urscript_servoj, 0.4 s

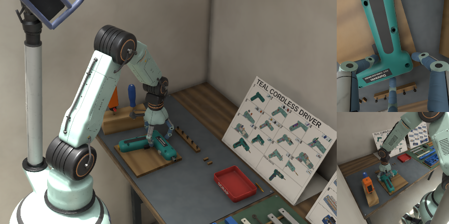R joints -25 22 117 -6 33 -7, 372 181 40, -1 0 -100, 81 59 0, 77, tips 0 -44 147, 47 27 146, -35 20 147. Torso joints 256. Base. Camera -339 -1124 1263, 41 69 -59, 86 -51 0
servoj([-0.4296, 0.3868, 2.0355, -0.1060, 0.5845, -0.1166])
rq_move(117)
set_thumb([0.000, -0.044, 0.147])
set_index([0.047, 0.027, 0.146])
set_middle([-0.035, 0.020, 0.147])
set_torso([0.256])
set_base([0.000, 0.000, 0.0000])

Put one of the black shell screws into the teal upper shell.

servoj([-0.4311, 0.3650, 2.0324, -0.1026, 0.6093, -0.1195])
rq_move(120)
set_thumb([0.000, -0.043, 0.146])
set_index([0.047, 0.027, 0.147])
set_middle([-0.035, 0.019, 0.147])
